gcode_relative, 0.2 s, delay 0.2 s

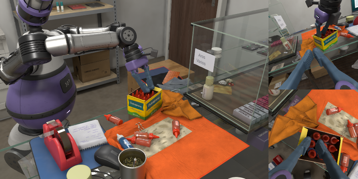R 660 -269 91, 46 -21 -86, -40 -92 1, 15. L 600 -99 114, 57 -80 -21, -81 -58 0, 2. Camera 806 -1128 564, -20 85 -48, 97 22 -1

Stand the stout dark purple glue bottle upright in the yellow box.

T1 G91 G1 X-1.3 Y1.1 Z7.6
T2 G91 G1 X0.0 Y0.0 Z0.0 A0.0 B0.0 C0.0 S6.0
